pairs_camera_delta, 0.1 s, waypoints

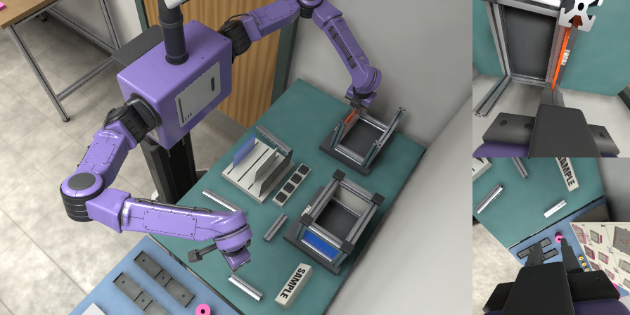R -12 262 948, 0 54 84, 54 71 -45, 38. L 458 -186 1409, 14 36 92, -79 -52 32, 3. Base. Camera 1239, 1 -54 -84

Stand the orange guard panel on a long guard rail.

R: position x=+0 y=+0 z=+0 rotation rx=+0.1 ry=+0.1 rz=-0.1 | L: position x=+0 y=+1 z=+1 rotation rx=+0.1 ry=+0.3 rz=+0.7 grip=+14 | base forward=+0 left=+0 turn_left=+0.0
